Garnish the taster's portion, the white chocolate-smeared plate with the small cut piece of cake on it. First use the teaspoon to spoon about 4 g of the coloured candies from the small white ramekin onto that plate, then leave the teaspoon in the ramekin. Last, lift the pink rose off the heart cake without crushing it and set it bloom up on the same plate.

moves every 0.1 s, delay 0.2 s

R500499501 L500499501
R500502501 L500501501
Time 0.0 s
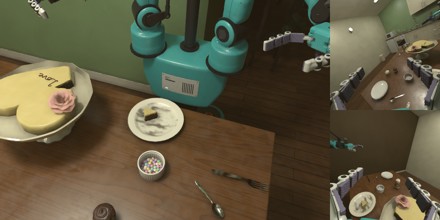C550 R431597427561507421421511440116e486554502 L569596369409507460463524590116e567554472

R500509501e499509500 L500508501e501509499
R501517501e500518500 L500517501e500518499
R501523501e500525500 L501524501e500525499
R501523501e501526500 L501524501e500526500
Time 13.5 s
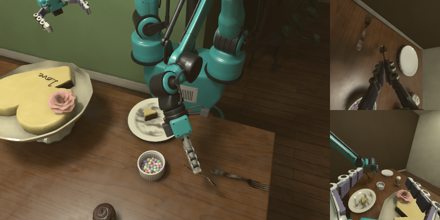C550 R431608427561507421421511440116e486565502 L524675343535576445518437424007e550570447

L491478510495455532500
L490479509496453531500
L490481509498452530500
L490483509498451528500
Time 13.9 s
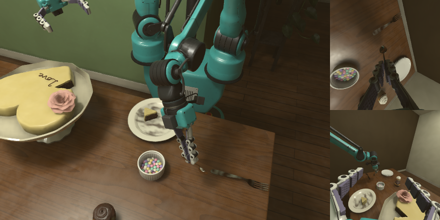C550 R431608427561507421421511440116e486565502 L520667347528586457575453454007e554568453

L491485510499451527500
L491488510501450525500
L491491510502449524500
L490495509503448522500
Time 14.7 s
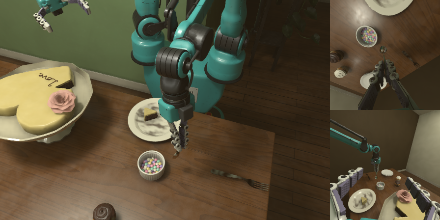C550 R431608427561507421421511440116e486565502 L513661353509598481576506565007e556567453

L490511510510447516500
L491512509510451513500
L492510507509459510500
L495507505507470507500
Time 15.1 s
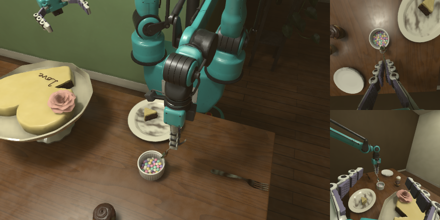C550 R431608427561507421421511440116e486565502 L509664356497600493521508597007e556568451

L497504504505482504500
hold
hold
L501499501500500501500
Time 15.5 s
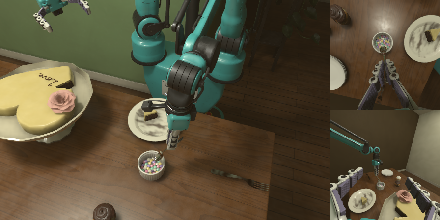C550 R431608427561507421421511440116e486565502 L507667357490600499487500599007e556569449

hold
hold
hold
hold
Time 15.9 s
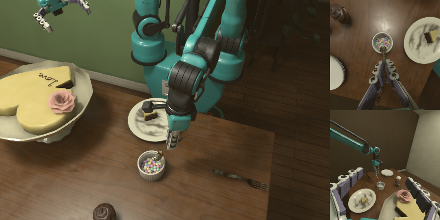C550 R431608427561507421421511440116e486565502 L507667358489599499486500599007e556569448

L501498500
L502497501
hold
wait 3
L498503501500500498500
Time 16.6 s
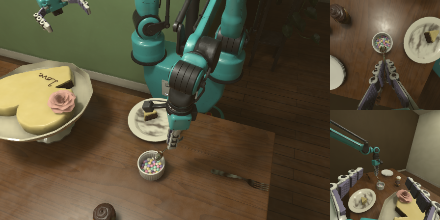C550 R431608427561507421421511440116e486565502 L507667358489599499486500599007e556569449

L496508501500500495500
L492514500500500492500
L490518500501499491500
L490519500501499492500
L492517500501500493500
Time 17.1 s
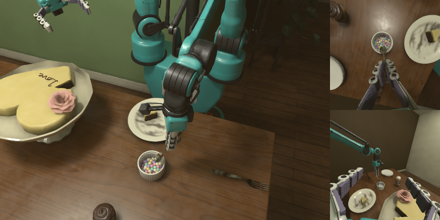C550 R431608427561507421421511440116e486565502 L506670358494600499486500599007e554570447

L495513500
L496509500
L496506500
L495504500
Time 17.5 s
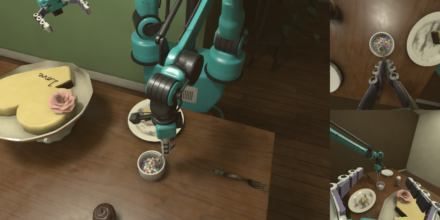C550 R431608427561507421421511440116e487565502 L503676357503600500486500599007e549572441

L493503500500500501500
L492501500
L492501499499500502500
L492500499499500503500
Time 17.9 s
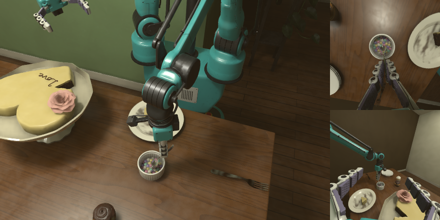C550 R431608427561507421421511440116e486565502 L501678357503600500486500599007e548573440

L492500499
L492500500500500503500
L491500500500500503500
L492500500500500503500
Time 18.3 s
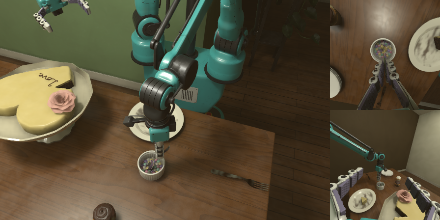C550 R431608427561507421421511440116e486565502 L498679357501600500486500599007e547574439

L493500500499500503500
L496499499499500504500
L500499500499500506500
L504498501499500507500
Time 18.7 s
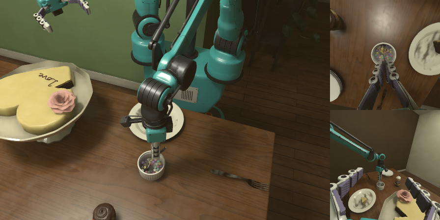C550 R431608427561507421421511440116e486565502 L494679356498600499486500599007e546574439

L506499502499500509500
L508499501499500511500
L509501501498500512500
L509502501498500513500
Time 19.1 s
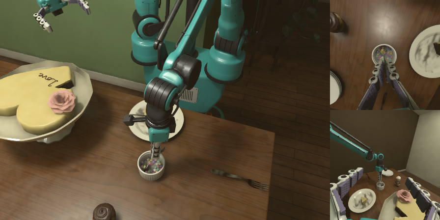C550 R431608427561507421421511440116e486565502 L494679356491600498486500599007e549573440

L509503502498500513500
L509504502498500514500
L509504502498500514500
L509504502498500514500
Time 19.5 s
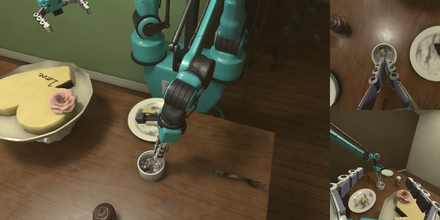C550 R431608427561507421421511440116e486565502 L497680357475597496486500599007e553571442

L509504501498500513500
L509504501498500513500
L509504501498500514500
L508504502498500515500
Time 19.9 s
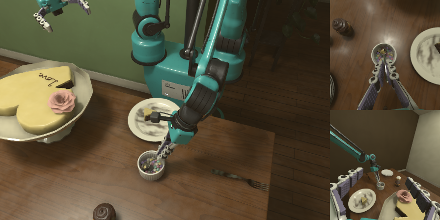C550 R431608427561507421421511440116e486565502 L500683357460591494486501599007e556570443

L508505502498500516500
L508505502498500517500
L507505501498500518500
L507504501498500519500
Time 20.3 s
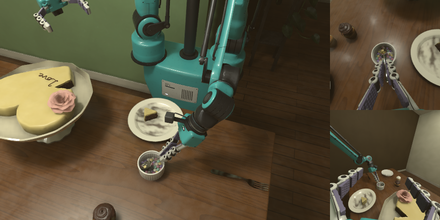C550 R431608427561507421421511440116e486565502 L503685358444582491486501599007e559571441

L506504501498500520500
L506504501498500520500
L507503501497500520500
L508501501497500519500
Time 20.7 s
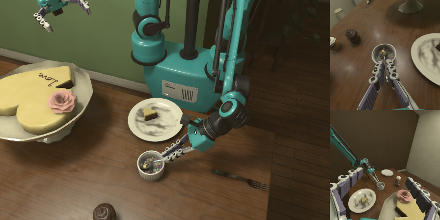C550 R431608427561507421421511440116e486565502 L505687358427567489485500599007e561574433

L509498502498501517500
L509495502498501513500
L508494502499501509500
L506495502499500505500
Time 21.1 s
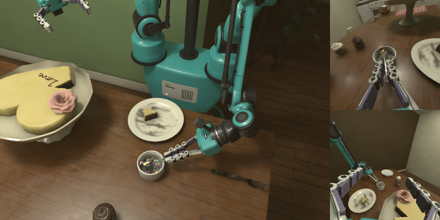C550 R431608427561507421421511440116e486565502 L507688358414549487485500599007e565580422

L503496501
L501497501500500501500
hold
hold
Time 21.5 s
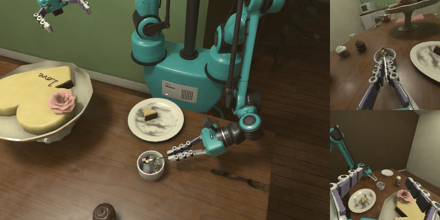C550 R431608427561507421421511440116e486565502 L509687358410541487485500599007e567582419

hold
L501497505500502500500
L501495511500504500500
L502493519500507499500
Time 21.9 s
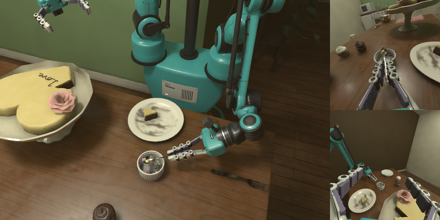C550 R431608427561507421421511440116e486565502 L509686358410541487486500599007e567583419

L502492526500510498500
L503494535500514498500
L503496541500517498500
L504498545499519497500
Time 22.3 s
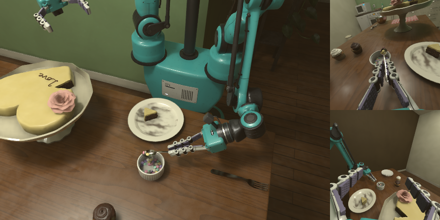C550 R431608427561507421421511440116e486565502 L510685364409542493493500600007e567581421

L504500545499520496500
L503502542499519493500
L502504535499516491500
L501505526497512487500
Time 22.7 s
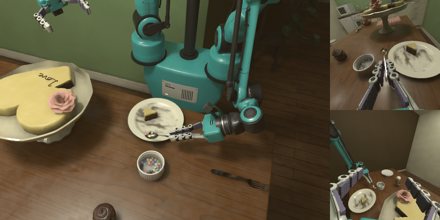C550 R431608427561507421421511440116e486565502 L511684378412545512513501599007e567578425

L499505518496508484500
L497503511495504481500
L495500507494502480500
L494497504493500479500
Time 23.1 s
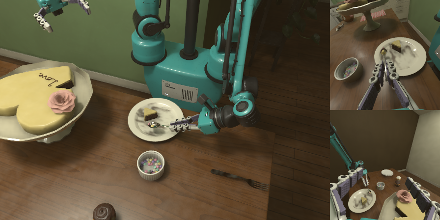C550 R431608427561507421421511440116e486565502 L511686388422557523529500596007e565575432

L493493503492500479500
L492490504492500478500
L491488504492500478500
L490487505492500479500
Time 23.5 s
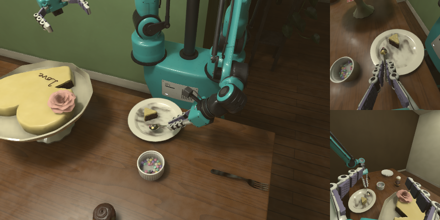C550 R431608427561507421421511440116e486565502 L509686390439577520531499595007e562569446

L490486504492500479500
L489487505492500479500
L488488505492500479500
L486489506493499480500
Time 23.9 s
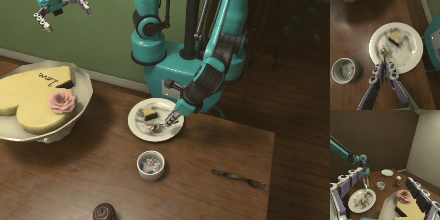C550 R431608427561507421421511440116e486565502 L505683391462592513531500595007e562566460

L485489506493499480500
L484490506493500480500
L484490506493500479500
L484490506493500480500
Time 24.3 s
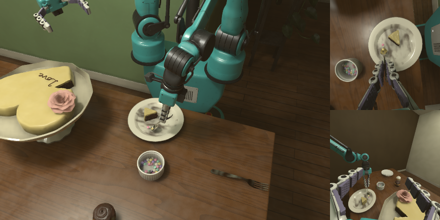C550 R431608427561507421421511440116e486565502 L500679393487599505530500595007e561566463

L485490505493500481500
L488492505494500483500
L490493504495500487500
L495493503
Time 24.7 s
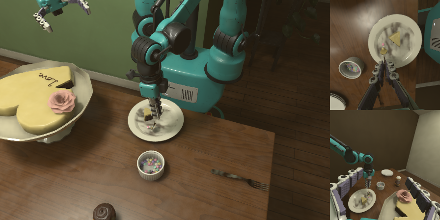C550 R431608427561507421421511440116e486565502 L495676394512599496530500595007e555566461

L500492501500500498500
L506490498502500504500
R502498501 L510487494503501509500
L514485485505502513500
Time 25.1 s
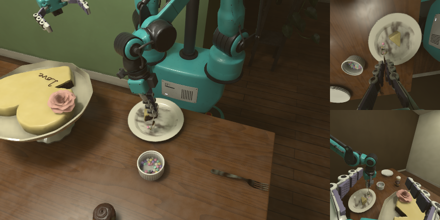C550 R430608427561507421421511440116e486565502 L492674395523597492530500595007e551567459

L516485476505503515500
L517487464506505515500
L518489455505507513500
L518491446505508512500
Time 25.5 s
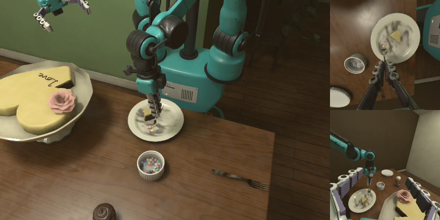C550 R431608427561507421421511440116e486565502 L496670391510599497532499595007e557566462

L518493441504509511500
L518493438504510510500
L518494438504510509500
L516495442503509508500
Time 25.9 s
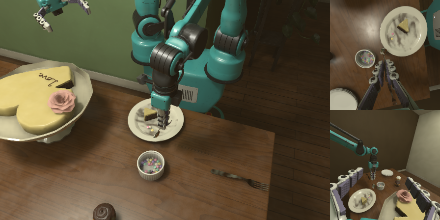C550 R431608427561507421421511440116e486565502 L502667373495600504541499591007e557567455

L512497448502508507500
L506499461500507503500
L500501474499505500500
L494502487497503497500
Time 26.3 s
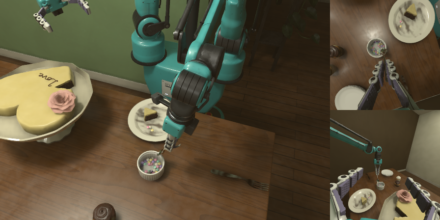C550 R431608427561507421421511440116e487565502 L507665353485598510551499586007e554572441

L491502497496502495500
L491502503496501495500
L494501504497500496500
L497500503498500498500
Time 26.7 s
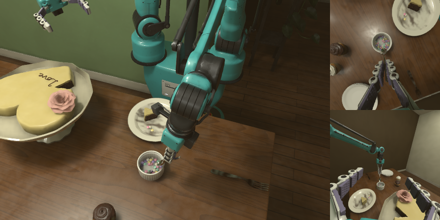C550 R431608427561507421421511440116e487565502 L506666346488599509555500583007e552574435

hold
L501499501499500500500
hold
hold
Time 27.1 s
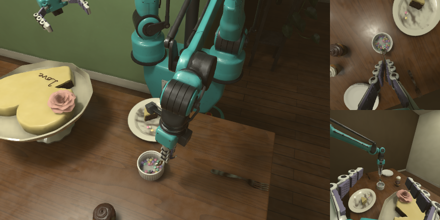C550 R431608427561507421421511440116e487565502 L504667347491599506555500583007e551574436

hold
L499499499501503502500
L497501498503507504500
L496503496505512505500
